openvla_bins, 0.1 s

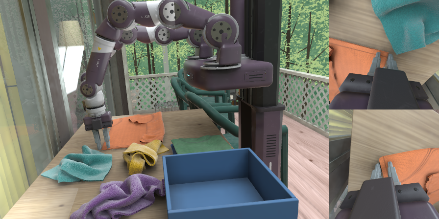R -327 65 1248, 13 95 28, 82 -26 50, 23. L -231 135 961, 14 96 26, -98 16 -8, 23. Base. Camera 373, -8 -96 -26

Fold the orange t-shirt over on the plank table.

129 129 128 128 128 128 47 129 128 128 128 128 128 48 128 128 128
